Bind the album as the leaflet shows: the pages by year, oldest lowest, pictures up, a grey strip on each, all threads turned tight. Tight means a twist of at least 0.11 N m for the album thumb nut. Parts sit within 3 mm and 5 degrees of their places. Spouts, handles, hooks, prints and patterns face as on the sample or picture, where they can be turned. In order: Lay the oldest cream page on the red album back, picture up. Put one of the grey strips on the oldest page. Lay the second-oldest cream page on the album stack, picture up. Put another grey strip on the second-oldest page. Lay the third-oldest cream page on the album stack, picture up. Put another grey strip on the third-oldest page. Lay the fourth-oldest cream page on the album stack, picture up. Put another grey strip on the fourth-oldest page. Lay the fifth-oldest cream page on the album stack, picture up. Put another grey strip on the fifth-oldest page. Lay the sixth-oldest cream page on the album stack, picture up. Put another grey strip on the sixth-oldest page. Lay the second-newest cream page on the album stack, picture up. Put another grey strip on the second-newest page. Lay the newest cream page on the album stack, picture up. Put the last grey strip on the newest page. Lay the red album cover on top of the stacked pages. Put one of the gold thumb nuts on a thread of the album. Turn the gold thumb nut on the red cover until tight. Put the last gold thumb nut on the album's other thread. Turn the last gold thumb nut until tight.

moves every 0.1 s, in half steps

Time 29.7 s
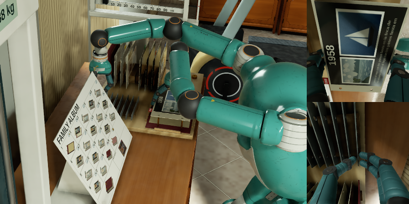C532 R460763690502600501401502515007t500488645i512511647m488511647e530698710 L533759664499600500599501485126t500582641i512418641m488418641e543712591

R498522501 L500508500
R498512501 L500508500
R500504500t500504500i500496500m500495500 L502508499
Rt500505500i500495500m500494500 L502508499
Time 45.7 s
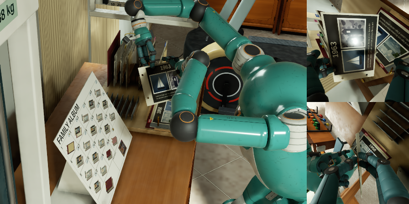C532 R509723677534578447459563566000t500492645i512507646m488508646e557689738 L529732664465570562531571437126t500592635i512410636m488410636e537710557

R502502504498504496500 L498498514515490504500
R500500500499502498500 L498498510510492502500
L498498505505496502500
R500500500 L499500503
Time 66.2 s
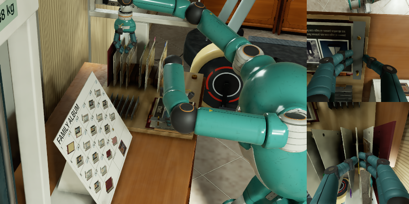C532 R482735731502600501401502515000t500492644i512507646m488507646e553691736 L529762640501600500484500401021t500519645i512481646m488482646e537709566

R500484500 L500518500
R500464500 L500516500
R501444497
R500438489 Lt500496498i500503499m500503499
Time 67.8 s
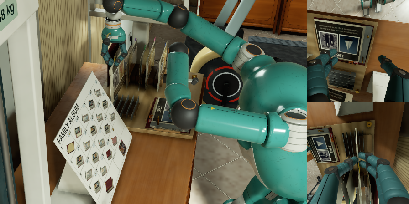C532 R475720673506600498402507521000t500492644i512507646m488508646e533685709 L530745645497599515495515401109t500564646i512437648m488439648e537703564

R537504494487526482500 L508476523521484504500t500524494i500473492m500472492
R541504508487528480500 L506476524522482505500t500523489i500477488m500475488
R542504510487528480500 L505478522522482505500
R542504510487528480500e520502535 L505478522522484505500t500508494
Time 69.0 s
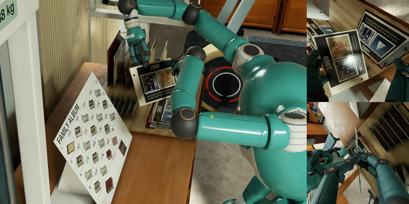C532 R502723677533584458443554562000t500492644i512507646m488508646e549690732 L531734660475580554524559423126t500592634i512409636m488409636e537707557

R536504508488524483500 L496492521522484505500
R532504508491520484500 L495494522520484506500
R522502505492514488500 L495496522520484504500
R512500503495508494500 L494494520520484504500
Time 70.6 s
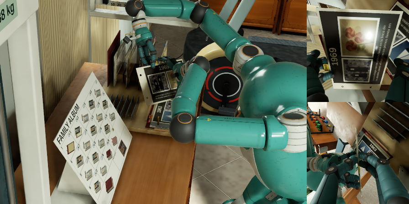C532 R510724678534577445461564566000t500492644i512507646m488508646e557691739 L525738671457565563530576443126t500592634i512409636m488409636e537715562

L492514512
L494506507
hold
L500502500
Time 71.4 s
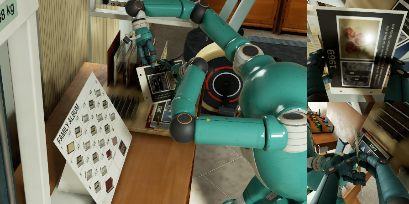C532 R510724678534577445461564566000t500492644i512507646m488508646e557691739 L524739673457564563530576443126t500584640i512417641m488417641e537716564

Lt500496501i500501500m500502500
R500498500 L500500500t500490504i500507502m500507502
Lt500486506i500511504m500511505
hold
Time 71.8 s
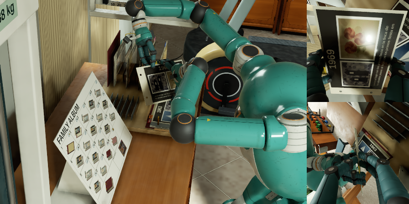C532 R510724678534577445461564566000t500492644i512507646m488508646e557691739 L524739673457564563530576443126t500582640i512417641m488417641e537716564

hold
Rt500510495i500491496m500491496
Rt500499500i500499500m500499500
Rt500499500i500501500m500501500
Rt500498500i500503500m500503500
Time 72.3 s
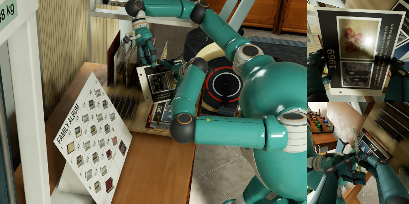C532 R510723678534576445461564566002t500490645i512508647m488510646e557691739 L524739673457564563530576443126t500582641i512418641m488418641e537716564

Rt500497500i500504500m500504500
hold
hold
Rm500500499
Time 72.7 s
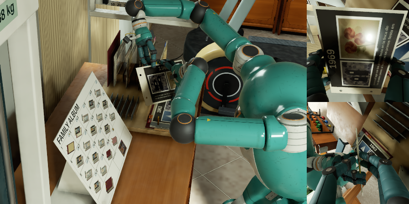C532 R510723678534576445461564566008t500487645i512511647m488513646e557691739 L524739673457564563530576443126t500582641i512418641m488418641e537716564

R498494505t500496500i500505500m500503500
R491480515i500505500m500504500
R481468526501498502500t500496500
R469464534502496504500
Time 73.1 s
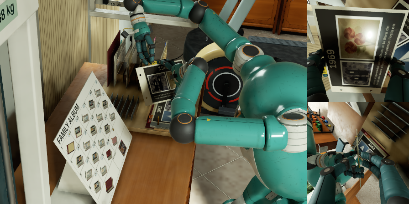C532 R507719682534577446460564566016t500483645i512516647m488516646e556690738 L524739673457564563530576443126t500582641i512418641m488418641e537716564

R458480530506490508500i500501500 L502500499499498498500
R449512518510480513500i500501500 L504502498498494495500
R442536508513474518500t500504500i500495500m500496500 L506502499493488490500
R441544505513472520500e461502461 L508504499491482484500
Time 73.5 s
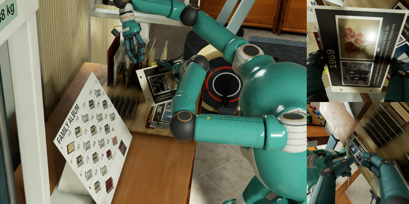C532 R497721686533583455446556563016t500483645i512516647m488516646e547691731 L525740672457568560536573443126t500582641i512418641m488418641e537715566

R442544506513472520500t500504500m500496500 L513504499489478481500
R442542506512474523500i500498499 L516504497488476477500
R442546506514474522500t500509496i500493497m500493497 L514506496487476475500
R444544507513474520500t500502499i500498499m500499499 L514506498488476477500
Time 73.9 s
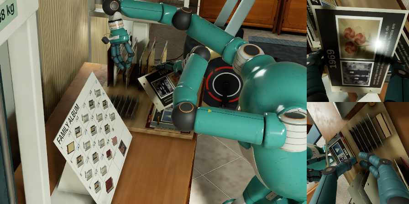C532 R483732688527592472424538553002t500491643i512509645m488510645e539692723 L528741671461581544560559445126t500582641i512418641m488418641e538712573

R450544505513474518500t500508497i500494498m500494498 L514508496488476477500
R456542504513474518500t500511495i500490496m500491497 L512508497488476477500t500489505i500510504m500510504
R463544501511476519500t500513494i500489496m500490496 L510510498486476478500
R473542499510478517500t500493504i500506503m500505503 L509512496486476478500
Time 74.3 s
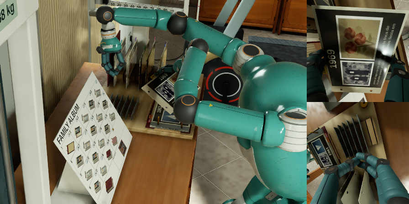C532 R475740689520596483413525542000t500497641i512504643m488505643e534695717 L531743670467589531576544452126t500583640i512418641m488418641e540710581

R484542498511480515500 L508514494488474477500e508490527
R489540496511482515500 L506518493488474477500
R494540496508482514500e508504514 L504520494486476478500
R496538495508482512500 L502520495486476478500
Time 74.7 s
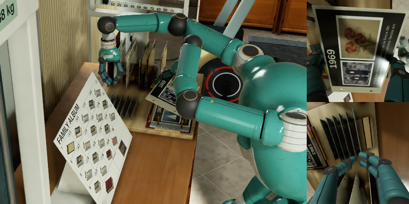C532 R472750689511599494405512528005t500489645i512510647m488511647e535697718 L533748669480597515591523466126t500583640i512418641m488418641e542709587

R498538496509484511500t500499500 L501520493487476475500
R498538496509484511500 L500522491488476477500
R498534496507486510500 L501526493489480481500
R498524496503490507500 L500530496491484484500
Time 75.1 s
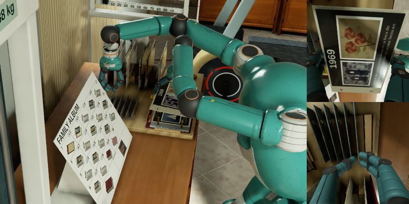C532 R471757689504600500402504518006t500488645i512511647m488511647e536699721 L533752667494600505598507480126t500583640i512418641m488418641e544711592

R499514498502494505500 L501530497493488490500
R499506498 L501526497
L500520500
R500500500
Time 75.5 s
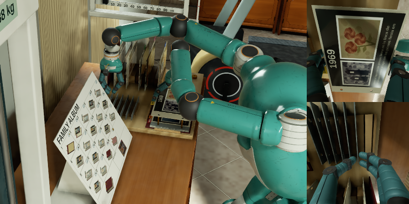C532 R471759688502600501401502515006t500488645i512511647m488511647e536700721 L533758666498600502599502485126t500583640i512418641m488418641e544714593

hold
L500498500500500500500
hold
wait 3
R500514500 L499506498496500500500
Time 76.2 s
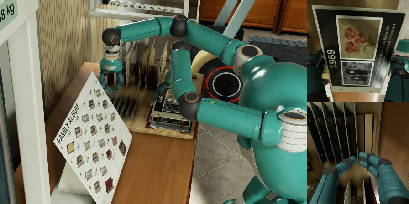C532 R471759688502600501401502515006t500488645i512511647m488511647e536700721 L533758666498600501599502485126t500583640i512418641m488418641e544714593

R500526500 L499510498493500499500
R499530498502498499500 L500510500
R499526498 L500506500
R500516500 L502508499
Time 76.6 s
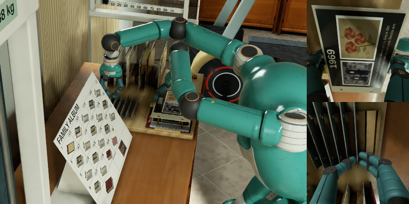C532 R471765688502600502401502514006t500488645i512511647m488511647e536702721 L533760666499600499599501485126t500583640i512418641m488418641e545715594

Rt500504500i500496500m500495500 L500508500
R500500500t500505500i500495500 L500508500
Rt500505500i500494500m500494500 L500508500
Rt500503499i500497499m500497499 L500508500
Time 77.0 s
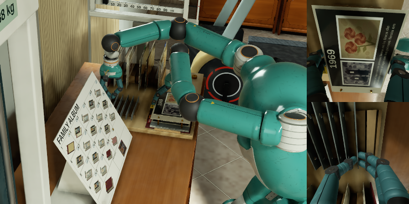C532 R471765688502600502401502514000t500491646i512507647m488507647e536702721 L533762666499600499599501485126t500583640i512418641m488418641e545716594

Rt500512494i500491495m500491495 L500508500
Rt500520489i500485492m500485492 L500506500
Rt500522487i500483491m500483491
Rt500522487m500483491
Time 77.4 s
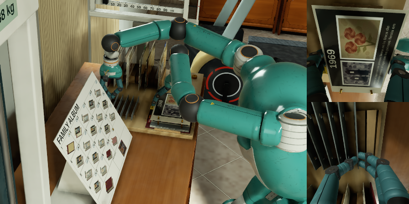C532 R471766688502600502401502514000t500493645i512506646m488506646e536702721 L533763666499600499599501485126t500583640i512418641m488418641e545717594

hold
Rt500521488i500483491
hold
L500500500
L500508500
L501516502
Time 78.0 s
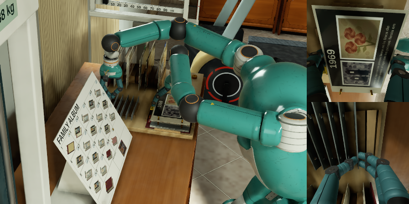C532 R471766688502600502401502514000t500493645i512506646m488506646e536702721 L533764666499600499599501485126t500583640i512418641m488418641e545717594

L501516502
L500512500
hold
L500502500t500492504i500507503m500507503
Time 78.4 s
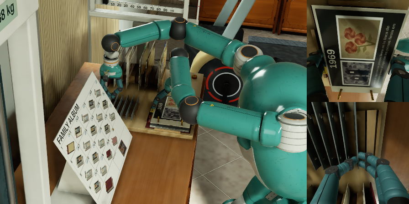C532 R471766688502600502401502514000t500493645i512506646m488506646e536702721 L533767666499600499599501485126t500583640i512418641m488418641e545719594

Lt500497501i500502501m500502501
L500498500t500501499i500499499m500499499
L500496500t500502499i500498499m500498499
L500494500
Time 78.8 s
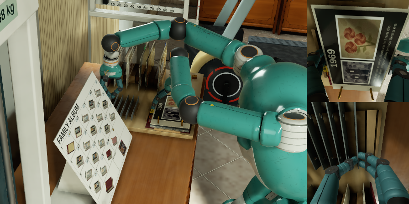C532 R471766688502600502401502514000t500493645i512506646m488506646e536702721 L533766666499600499599501485126t500585639i512417640m488417640e545719594

L500480500i500499499m500499499
R500498500 L500462500t500497502i500501501m500501501
R500482500 L500446500t500489507i500508506m500509506
R500462500 L501440497501502502500t500489506m500508506e497450499
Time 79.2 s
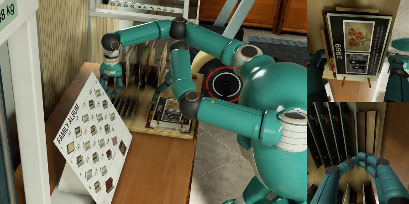C532 R471763688502600502401502514000t500493645i512506646m488506646e536702721 L533757666499600499599501485126t500579643i512419643m488420643e545715595

R506446499499504498500 L500442489506508508500t500489504i500510505m500510505e488444479
R514440496496508495500 L498450481508514514500t500492502i500513503m500512503e484460459
R526452490492514488500 L496464476512520517500t500495500i500512501m500511501e481480452
R540470487490522483500 L495474474513522518500i500513500m500513500
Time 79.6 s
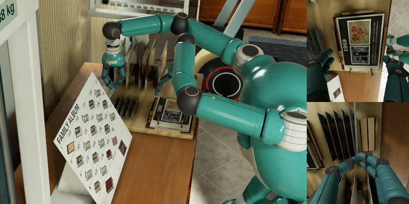C532 R475752687508600498403508523000t500493645i512506646m488506646e537697721 L532747662488599507596513474118t500569646i512435647m488434647e542706587

R548482485487526482500 L494480472513522518500t500497500i500512500m500511500
R549486487487528482500 L495480474513522518500t500491500i500512500m500511500
R551488486487528480500 L493480475513522520500t500490500i500512500m500512500
R551488486487526480500 L490480478515522519500t500491500i500512500m500512500
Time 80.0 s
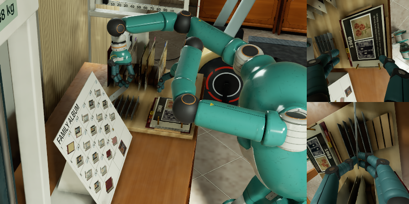C532 R485749684518598487410522539000t500493645i512506646m488506646e540697725 L531743658477596518588528462097t500561646i512448647m488447647e539706575

R550486484487526480500 L487482480513522518500t500492500i500512500m500512500
R548486485487528480500e523492522 L484486483513520518500t500492500i500512500m500512500
R549488487487528480500 L479488487513522518500t500491500i500512500m500512500
R549488487487526480500 L475488489513522520500t500490500i500512500m500512500e496522456
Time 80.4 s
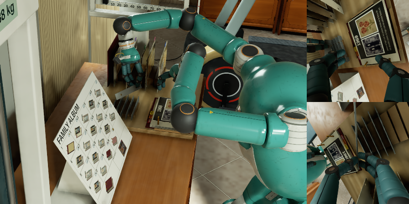C532 R497746679528591471426540554000t500493645i512506646m488506646e545696731 L527739654467588533574546451070t500550646i512464647m488463647e537707564

R548488485487526480500 L472488491513522520500t500490500i500512500m500512500e497528460
R550488484487528480500 L469490494513522520500t500490500i500505500m500510500e499524459
R550486484487528480500 L466492498513522518500t500491500i500505500m500505500
R549488487487526482500 L464494498513520518500t500488500i500504500m500504500
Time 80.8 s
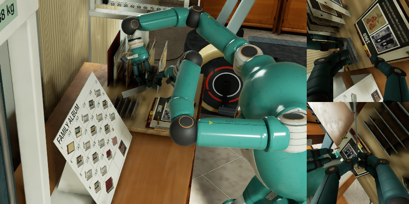C532 R508743675533583456446555563000t500493645i512506646m488506646e552695737 L520737653461579548557561445049t500538646i512472647m488473647e537712555

R543490489488522483500 L461494500513520520500t500488500
R535490491489520485500 L461494500513522520500t500498499m500503499
R525494493493514490500 L463496501513520518500t500494498i500506499m500506499
R515496495495508494500 L468496501511518515500t500497500i500501500m500501500
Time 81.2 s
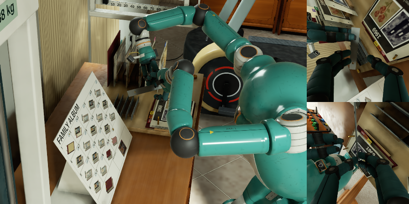C532 R515741673534577446459563566000t500493645i512506646m488506646e559694742 L512736654459568561539573444035t500530645i512477646m488478646e538718548

R507498497 L478498501509512509500t500491499i500505499m500504499
R502500499499502498500 L485498500505508506500t500499500i500498500m500497500
Lt500499500
L498500501501500502500
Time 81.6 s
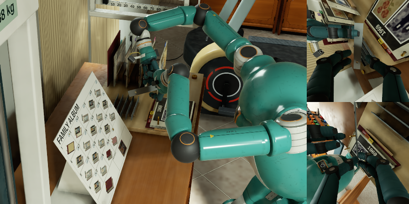C532 R516741673534576445461565566000t500493645i512506646m488506646e560694742 L509736654460565565533576444033t500526645i512476646m488476646e538720545

hold
hold
hold
L495506509497502497500
L490512517490502493500
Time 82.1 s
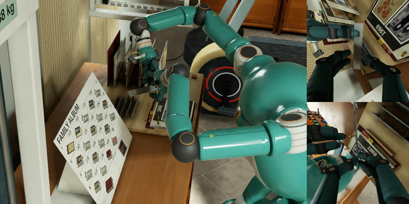C532 R516741673534576445461565566000t500493645i512506646m488506646e560694742 L509736654460565565533576444033t500526645i512476646m488475646e538720546

L486518524490502491500
L485522526490502493500
L487520521
L491514515
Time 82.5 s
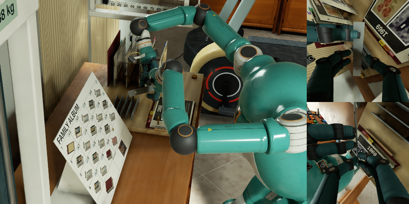C532 R516741673534576445461565566000t500493645i512506646m488506646e560694742 L506740660464571561536570439033t500526645i512476646m488475646e537719553

L495510509
hold
hold
Lt500497500i500503500m500503500
Lt500496500i500504500m500509500
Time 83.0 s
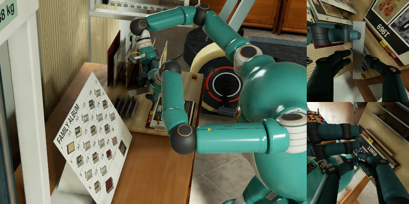C532 R516741673534576445461565566000t500493645i512506646m488506646e560694742 L505742661464571561536570439032t500525645i512476646m488476646e537719554

Lt500496500i500504500m500504500
Lt500496500i500504500m500504500
Lt500496500i500504500m500503500
Lt500496500i500504500
Lt500499500i500501500m500501500
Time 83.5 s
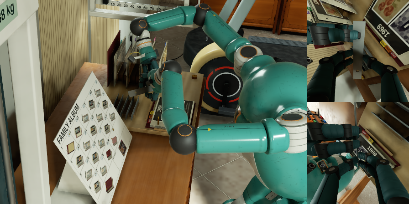C532 R516741673534576445461565566000t500493645i512506646m488506646e560694742 L505742661464571561536571439022t500520645i512481646m488481646e537720554

Lt500496498i500502499m500503499
hold
Lt500494499i500504499m500505499
Lt500495499
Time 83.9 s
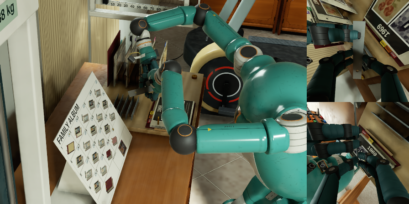C532 R516741673534576445461565566000t500493645i512506646m488506646e560694742 L505742661464571561536571439021t500519645i512481646m488482647e537719554

hold
Li500504499
Rt500516492i500487494m500487494
Rt500506497i500495498m500495498
Rt500499500i500501500m500501500
Rt500498500i500502500m500502500
Rt500497500i500503500m500503500
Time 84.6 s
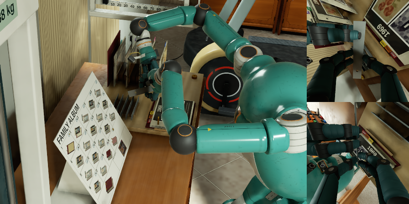C532 R516741673534576445461565566002t500490645i512509647m488509647e560694742 L505742661464571561536571439020t500519645i512482646m488482647e537719554

Rt500496500i500504500m500504500
Rt500495500i500505500m500505500
hold
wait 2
R499498503
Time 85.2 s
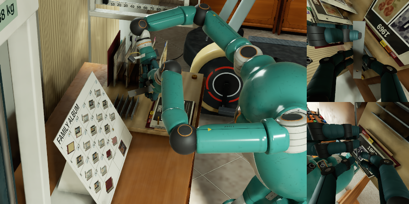C532 R516741673534576445461565566012t500485645i512514647m488513647e560694742 L505742661464571561536571439020t500519645i512482646m488482647e537719554

R492486512
R487472525501498502500
R483460536506488508500 L505500496495504498500
R483456545509480516500 L512500492490508498500
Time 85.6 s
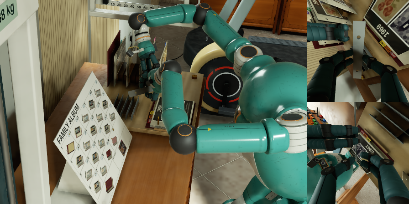C532 R513736678534578448457562565012t500485645i512514647m488514647e560693742 L505742660465572560535569437020t500519645i512482646m488482647e537719554

R483454549513474518500 L520500487486512498500
R483454551513472520500t500502500i500498500m500498500 L526502484479518496500
R483454551514470522500t500505498i500496498m500496498 L529500482476520495500
R483456551514470522500t500502500i500498500m500498500e496480491 L531502482473522494500
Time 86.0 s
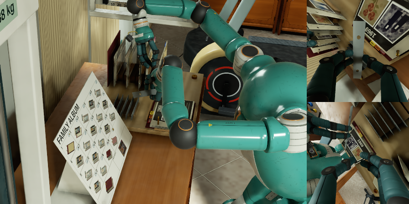C532 R509726689531587462436549559008t500487645i512512646m488512646e558691740 L511742657474581553529559424020t500519645i512482646m488482647e537714555

R485464555516472521500t500506498i500495498m500495498 L532502479473522494500
R486474561515472519500t500499501i500500501m500501501 L532502479473522494500
R487488569513470520500t500505499i500496499m500496499 L530506480473524494500
R489496573513470520500t500497501i500502501m500502501 L529508481473524494500
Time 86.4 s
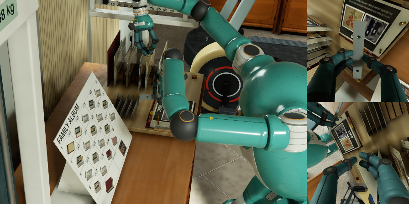C532 R506720703524595478418532547003t500490644i512510646m488510646e559688739 L518743652485591539517541411020t500519645i512482646m488482647e537709558

R490500577516470521500 L528510479472522495500
R490502575516470521500 L525512478472522495500
R490504577515470519500 L522514477473522494500
R491506574515472519500 L520516476473522494500
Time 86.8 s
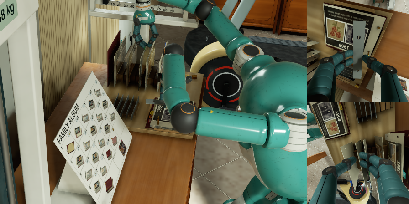C532 R504720720513599492406514529007t500487645i512511646m488511646e564688742 L524746647494597522502522402020t500519645i512482646m488482647e537705562

R492516565513474518500 L520516476474522496500
R493526553511480515500 L519518478476520495500
R496530530506488508500 L514524483479516496500e502492519
R499528512 L510528487484512498500
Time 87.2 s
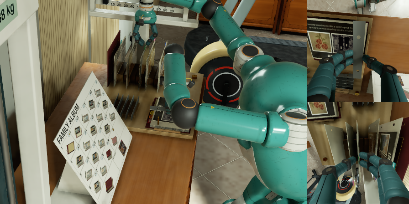C532 R503724732503600501401503516007t500487645i512511646m488511646e570689746 L527749642499600506489506401020t500519645i512482646m488482647e537704566

R499518503 L505528491491508500500
L503524497497502499500
L500514500
hold
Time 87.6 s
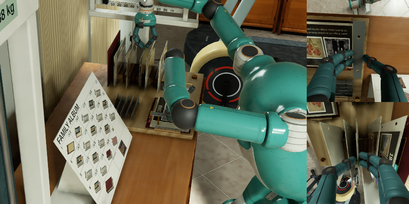C532 R502727732503600501401503515007t500487645i512511646m488511646e571689746 L529755640500600500485500401020t500519645i512482646m488482647e537705567

hold
hold
hold
R500510500 L502504499501502502500
R500522500 L504508498
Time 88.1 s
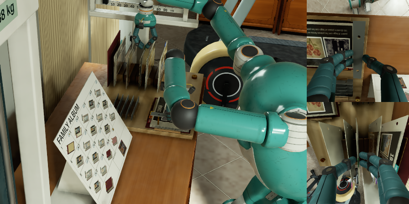C532 R502728732503600501401503515007t500487645i512511646m488511646e571689746 L529755640500600501484500401020t500519645i512482646m488482647e537706567

R500526500 L502510499
R499526498 L500508500
R499522498 L500508500
R500518500 L500508500
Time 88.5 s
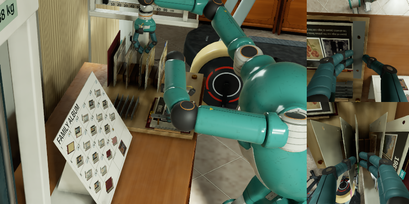C532 R502734732503600501401503515007t500487645i512511646m488511646e572690747 L529757640499600501484500401020t500519645i512482646m488482647e537707566

R500510500501500502500 L500510500
Rt500503500i500496500m500497500 L500510500
R500500500m500496500 L500510500
Rt500504500i500495500m500496500 L500508500
